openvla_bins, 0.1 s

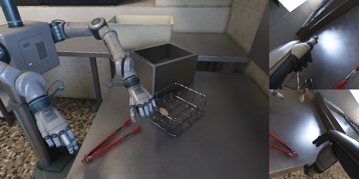R -223 173 586, 9 83 55, 69 35 -64, 69, tips 15 6 122, 23 89 123, 6 89 123, -9 31 78, -19 33 70. L 30 117 697, 19 91 36, -43 -25 87, 0, tips 65 -95 80, 22 -44 80, 5 -39 79, -11 -38 76, -28 -44 79. Camera 592, -2 -84 -55

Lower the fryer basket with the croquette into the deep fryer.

128 128 128 128 128 128 188 128 128 128 128 128 128 128 128 128 128 128 128 128 128 128 128 128 128 128 128 128 0 128 128 128 128 128 128 128 129 127 128 128 127 128 128 127
